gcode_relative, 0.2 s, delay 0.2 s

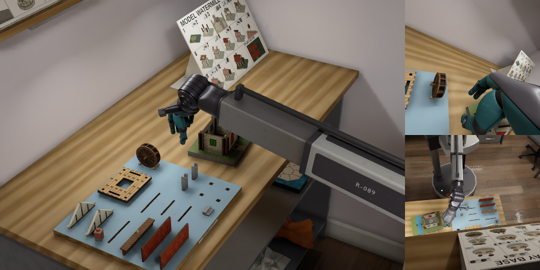R 763 -357 969, -1 -1 -100, 56 -83 0, 43, tips 15 19 122, 24 77 123, 6 77 123, -9 31 78, -18 32 70. Base. Camera 336 1049 1954, 20 -80 -56, -97 -24 -2

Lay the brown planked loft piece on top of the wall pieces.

G91 G1 X17.9 Y31.7 Z-0.7 A0.2 B-0.1 C7.9 S43.2
